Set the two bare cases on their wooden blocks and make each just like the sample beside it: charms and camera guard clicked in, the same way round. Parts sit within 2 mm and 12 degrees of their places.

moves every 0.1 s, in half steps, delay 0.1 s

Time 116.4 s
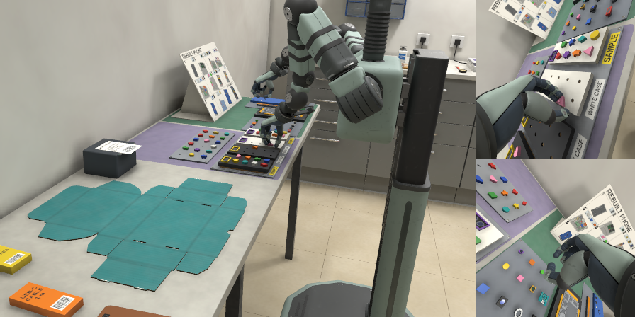C521 R525611702500600500403500526006t514526591i515552592m505537562r491533555e606551728 L531632630500600501572500431024t512479605i520442605m505442605r492466555e542520587

hold
Lt500496500i500503500m500503500
L499500498t500494500i500505500m500504500
Lm500505500
L501502498t501496500i500504500m500504500
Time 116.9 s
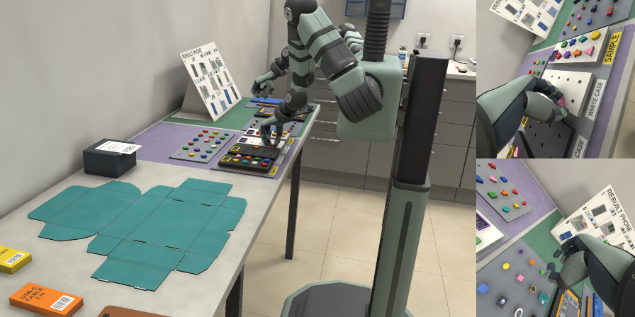C521 R525611702500600500403500526006t514526591i515552592m505537562r491533555e605551728 L531632630500600501572501431018t512476605i520445605m505445605r492466555e542520587

Lt501495499m500502500r500500499
L503502497498500499500i500502499r500500498
Lt501494498i500503499m500502499r500500497
hold
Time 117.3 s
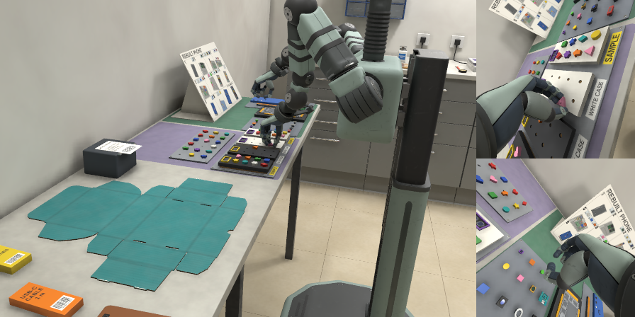C521 R525611702500600500403500526006t514526591i515552592m505537562r491533555e605551728 L530632630500600500572500431015t511474605i520447605m505447605r492466554e542520587

L504502499500500500500t502495499r500500498
hold
L501500498
hold
